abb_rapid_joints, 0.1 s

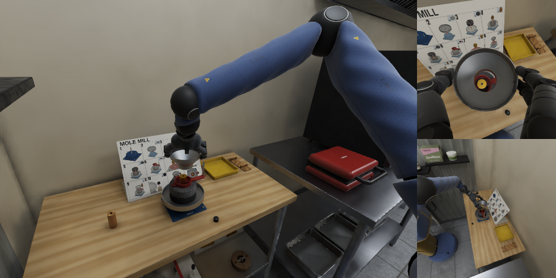R joints 133 9 -122 109 -73 -4 -65, 824 -23 279, 61 -26 -75, -37 -93 2, 124, tips 0 -76 177, 15 70 178, -15 70 178. Torso joints 623. Base. Camera 146 287 666, 78 -49 -39, -51 -86 5
MoveAbsJ [133.3,9.2,-122.2,109.2,-73.5,-3.9,-65.4], vmax, fine, tool0;
g_MoveTo 123.6;
Set_thumb [0.0,-75.9,177.1];
Set_index [15.2,70.3,178.1];
Set_middle [-15.2,70.3,178.2];
Set_torso [622.6];
Set_base [0.0,0.0,0.0];

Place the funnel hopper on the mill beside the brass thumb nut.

MoveAbsJ [130.6,7.9,-123.1,109.7,-72.4,-6.9,-63.1], vmax, fine, tool0;
g_MoveTo 108.9;
Set_thumb [0.0,-61.5,178.9];
Set_index [15.2,59.5,179.0];
Set_middle [-15.2,59.7,179.2];
Set_base [0.0,0.1,0.0];
